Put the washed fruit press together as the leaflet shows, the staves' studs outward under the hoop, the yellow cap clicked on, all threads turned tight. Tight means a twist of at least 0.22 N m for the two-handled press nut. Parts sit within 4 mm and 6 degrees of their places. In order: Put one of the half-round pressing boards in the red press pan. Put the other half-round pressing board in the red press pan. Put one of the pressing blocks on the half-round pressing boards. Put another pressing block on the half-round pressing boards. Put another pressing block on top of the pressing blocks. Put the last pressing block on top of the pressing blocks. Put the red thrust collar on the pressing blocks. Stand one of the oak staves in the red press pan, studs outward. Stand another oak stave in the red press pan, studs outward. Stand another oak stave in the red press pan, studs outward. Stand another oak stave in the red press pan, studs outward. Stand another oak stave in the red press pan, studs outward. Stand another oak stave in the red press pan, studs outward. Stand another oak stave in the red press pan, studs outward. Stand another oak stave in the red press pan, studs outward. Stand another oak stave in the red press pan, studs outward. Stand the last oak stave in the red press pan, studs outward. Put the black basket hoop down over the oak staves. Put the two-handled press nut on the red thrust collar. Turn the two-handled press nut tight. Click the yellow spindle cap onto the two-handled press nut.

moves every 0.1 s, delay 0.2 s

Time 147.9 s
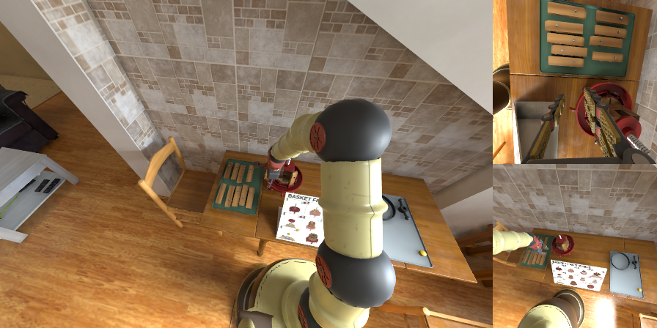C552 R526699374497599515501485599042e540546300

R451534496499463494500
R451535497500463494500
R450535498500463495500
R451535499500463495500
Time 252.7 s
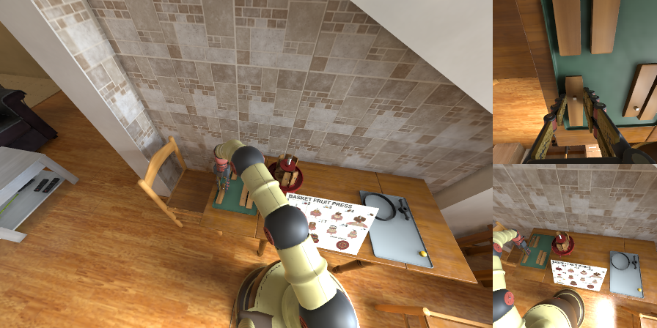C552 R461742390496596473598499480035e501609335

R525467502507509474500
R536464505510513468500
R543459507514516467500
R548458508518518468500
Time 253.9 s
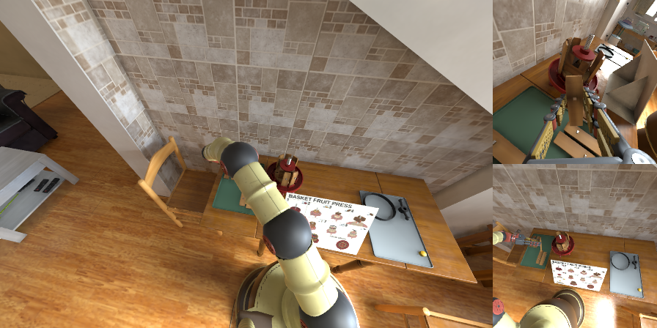C552 R511702401584553508527471408035e495595326

R547497504518506487500
R536500503509503493500
R523500501
R514501499501500499500
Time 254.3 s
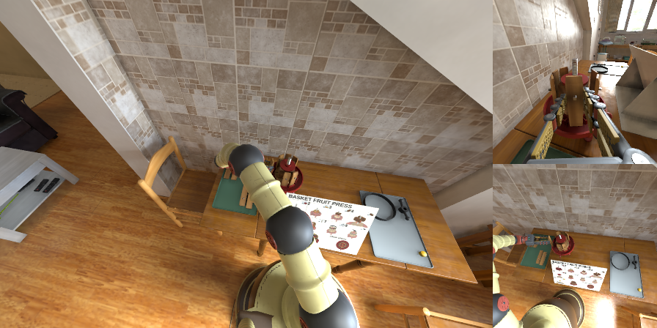C552 R532701403595529511512499401035e500603331

R507499499
hold
hold
hold
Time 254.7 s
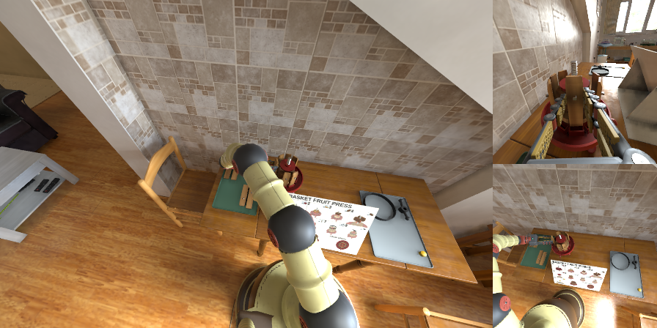C552 R538701404595527512512500401035e503603332

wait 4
R500500499
R499501499
R499502498
R500502498
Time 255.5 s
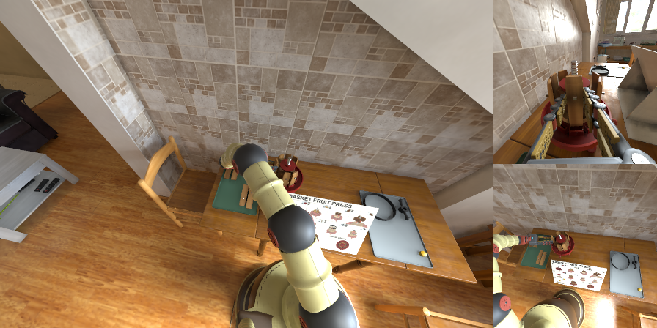C552 R537702404595527512512500401035e503604332

R500502498
R501501499
R501503499
R501504499
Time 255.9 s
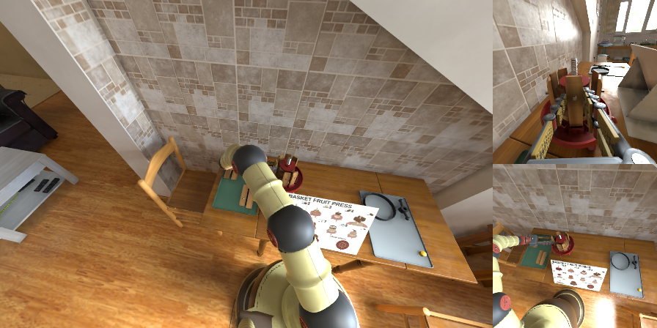C552 R537703404595527512512500401035e502605333

R501503499
R501501499
hold
hold
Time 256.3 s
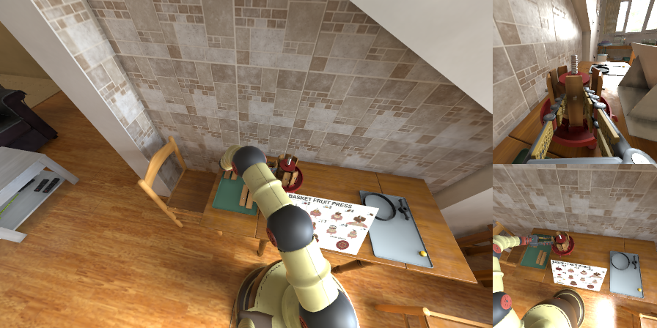C552 R537705404595527512512500401035e502607333

hold
R501503499
R501507499
R501508499
R501507498500500500510
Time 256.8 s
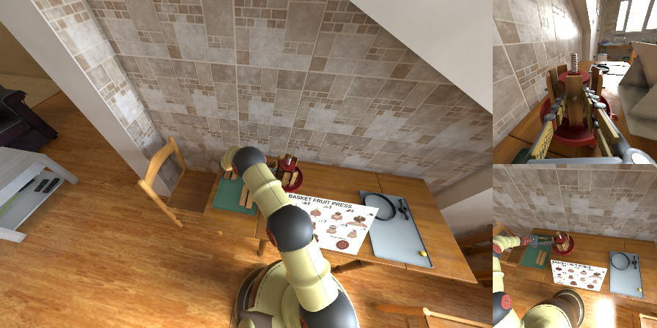C552 R537707404595528511512500401035e502608333

R501503498500500500507
hold
R501499499
hold
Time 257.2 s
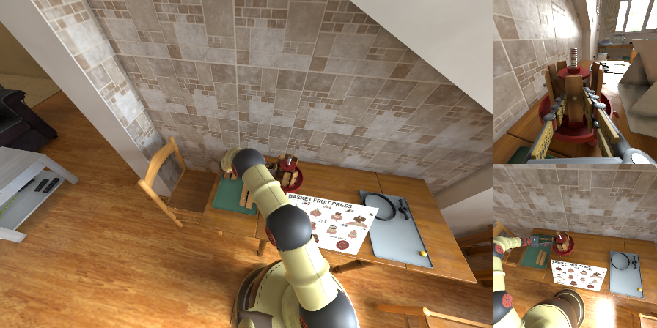C552 R537710404596527511512500401035e502610334

hold
hold
hold
R497497498
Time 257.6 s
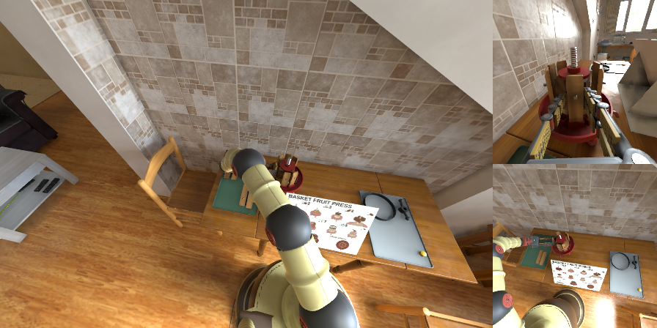C552 R537710404596527511512500401042e502611334

R493495498
R488489497
R485483497
R487474498
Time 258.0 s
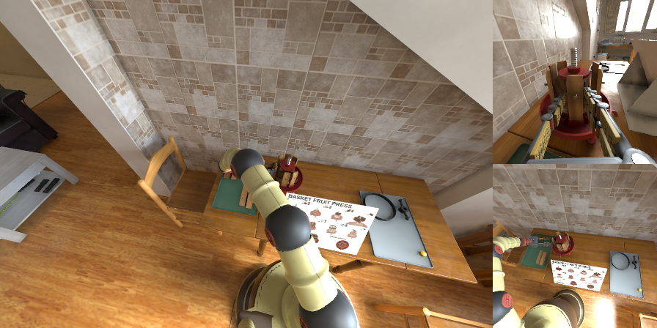C552 R535709403596527511512500401042e501611334

R493469498
R499473498
R501482498
R501491499
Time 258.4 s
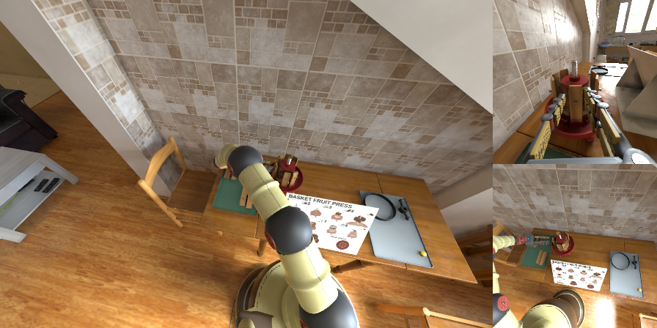C552 R530698403595527512512500401042e499604331

R500496499
hold
hold
hold
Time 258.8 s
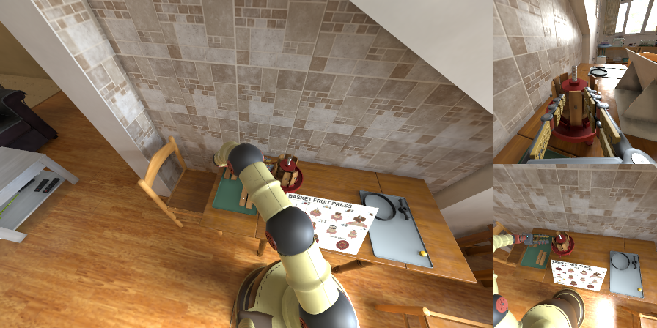C552 R530695403595527511512500401042e499601330

B501505500
B502514500
B503524500
B503532500
B504540500
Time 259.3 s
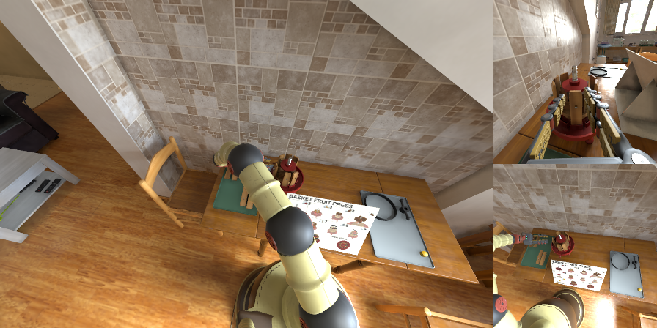C552 R529695403595528511512500401042e497601330

B506548500
B507554500
B507558500
B507561499
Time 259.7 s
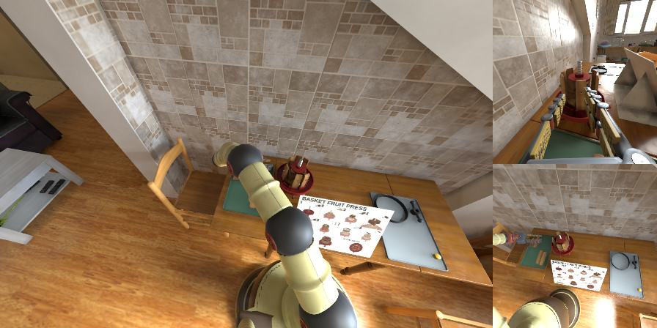C552 R529695403596527512512500401042e498601330

B507563499
B507562500
B507559500
B506556500
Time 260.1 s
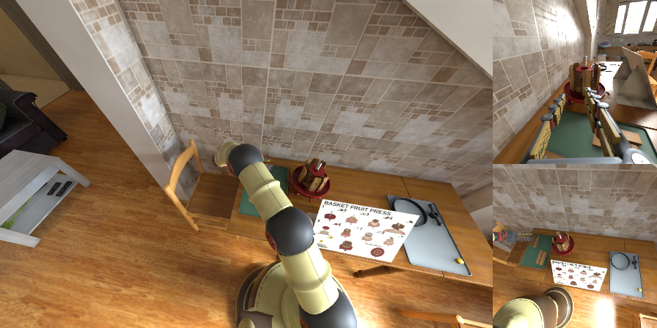C552 R530696403596527511512500401042e499601330

R503498499 B505551500
B505544500
B505537500
B503528500
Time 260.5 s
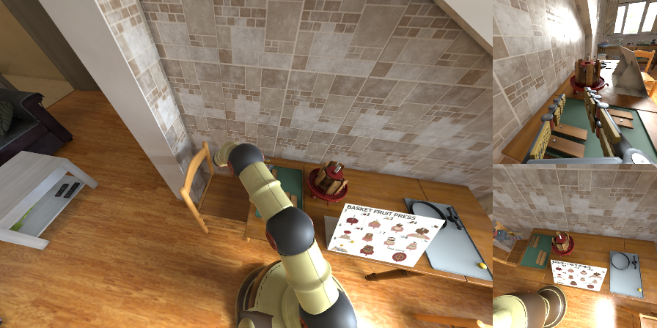C552 R531695403596527511512500401042e500600330

B502518500
B501508500
hold
hold
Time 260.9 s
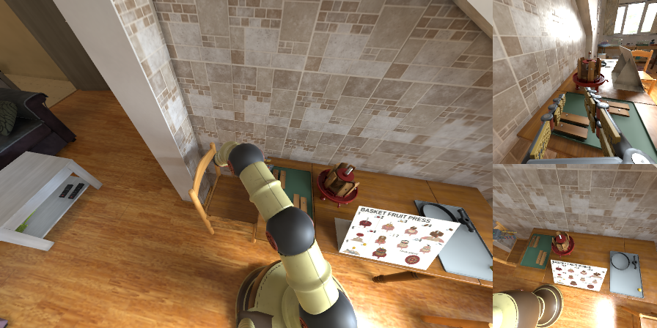C552 R531695403596527511512500401042e501600329

hold
hold
hold
hold
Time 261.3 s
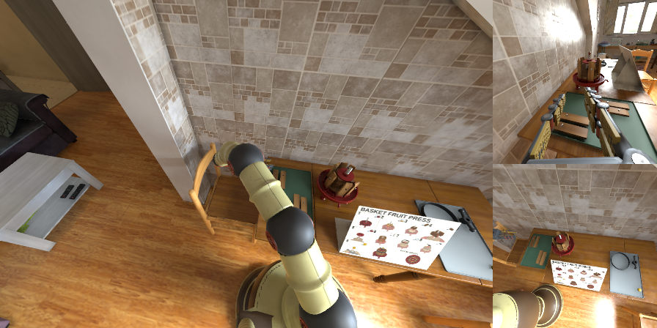C552 R530695403595527511512500401042e499601330

hold
R504502500502504503500
R506507502505510506500
R511514506510519510500
